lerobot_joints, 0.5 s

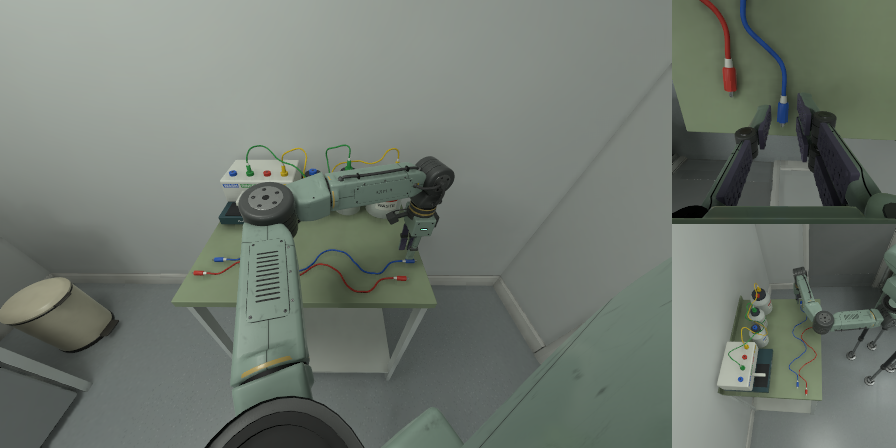R joints 10 99 89 94 -99 -91 13, 512 -455 59, 0 0 -100, 89 -46 0, 26. Torso joints 619. Base. Head -30 41. Camera 229 -42 556, 65 -38 -66, -50 -87 0
{"j1.pos": 10.4, "j2.pos": 99.1, "j3.pos": 88.6, "j4.pos": 94.1, "j5.pos": -99.1, "j6.pos": -91.0, "j7.pos": 13.0, "grip.pos": 22, "t1.pos": 618.7, "forward.pos": 0.0, "left.pos": 0.0, "turn_left.pos": 0.0, "pan.pos": -30.0, "tilt.pos": 41.3}

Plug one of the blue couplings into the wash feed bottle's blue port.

{"j1.pos": 9.9, "j2.pos": 96.2, "j3.pos": 90.4, "j4.pos": 95.4, "j5.pos": -95.8, "j6.pos": -88.8, "j7.pos": 14.5, "grip.pos": 22, "t1.pos": 618.7, "forward.pos": 0.1, "left.pos": 0.1, "turn_left.pos": 0.0, "pan.pos": -29.9, "tilt.pos": 41.2}
